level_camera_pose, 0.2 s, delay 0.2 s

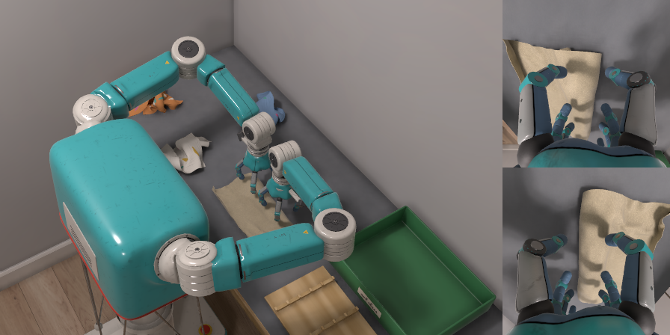R 109 1434 1091, -1 100 1, -98 -1 20, 74, tips 0 -44 123, 44 0 123, 0 44 123, -44 0 123. L 44 1434 1189, 0 100 -1, 21 1 98, 74, tips 0 44 123, 44 0 123, 0 -44 123, -44 0 123. Base. Camera 1484, 1 76 65, 100 -2 0
R527859523499600501402499520074t500500500i500500500m500500500r500500500 L511859547500600499521501598074t500500500i500500500m500500500r500500500 B500500500

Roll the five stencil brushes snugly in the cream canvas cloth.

R526862522496600499403497525078t500498500i502500500m500502500r498500500 L510862547498600497526503597080t500503500i503500500m500497500r497500500
